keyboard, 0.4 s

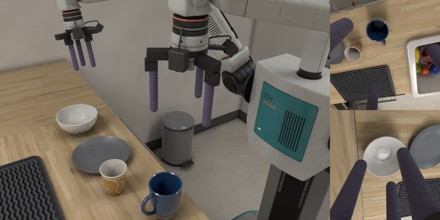R -287 415 994, 14 98 -14, 98 -16 -12, 52. L 47 309 526, 0 100 0, 53 0 -85, 116. Camera 652, 1 52 86, 100 -1 0

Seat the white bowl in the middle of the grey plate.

R> a41 f44 s10 k3 q15 l1
